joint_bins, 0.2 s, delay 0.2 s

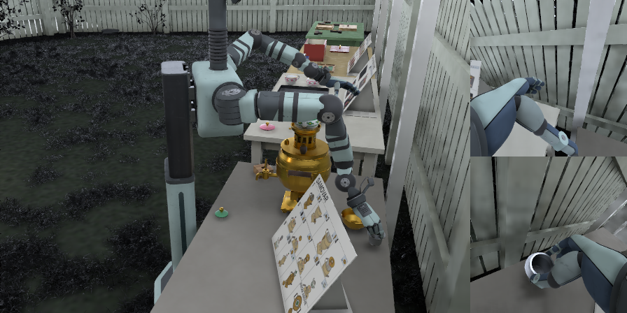R joints 98 21 14 87 42 26 74, 536 -398 754, 42 4 -91, 9 -100 0, 29, tips 13 9 105, 12 64 106, 5 37 56, -8 34 51. L joints 121 48 42 94 10 7 -7, 655 210 1030, 31 -65 -69, -93 -35 -8, 81, tips 12 24 96, 18 -102 96, 4 -103 97, -10 -104 94. Torso joints 731. Base. Camera -129 -1478 1611, 15 89 -44, 99 -16 0

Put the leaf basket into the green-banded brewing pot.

128 128 128 128 128 128 128 44 127 128 128 128 128 128 128 129 127 128 129 127 128 128 128 128 128 128 128 255 128 128 128 128 128 128 128 128 128 128 128 128 128 128 128 128
